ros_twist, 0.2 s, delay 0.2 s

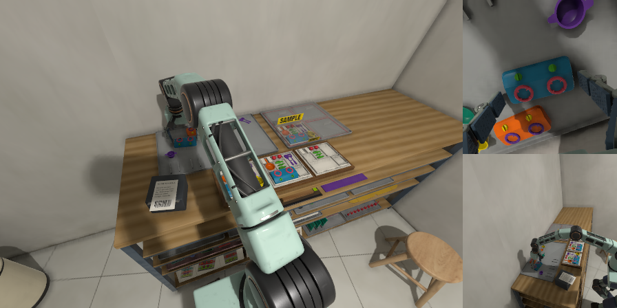R 720 95 27, 14 -3 -99, 19 98 0, 118. Base. Camera -3 108 603, 67 -23 -70, -33 -94 0

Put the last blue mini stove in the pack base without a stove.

twist: {linear: {x: 0.000, y: 0.000, z: 0.000}, angular: {x: 0.00, y: 0.00, z: 0.00}}
gripper: {position: 0.101}
cmd_vel: {linear: {x: 0.000, y: 0.000}, angular: {z: 0.00}}
